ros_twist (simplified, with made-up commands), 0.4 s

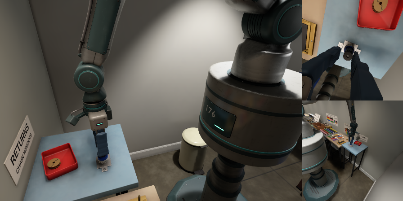R 545 -103 72, -1 0 -100, 1 -100 0, 34. Base. Camera 580 373 496, -36 -80 -49, -92 40 3

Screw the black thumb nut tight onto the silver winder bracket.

twist: {linear: {x: 0.014, y: -0.002, z: -0.002}, angular: {x: 0.00, y: 0.00, z: 0.86}}
gripper: {position: 0.034}
cmd_vel: {linear: {x: 0.000, y: 0.000}, angular: {z: 0.000}}
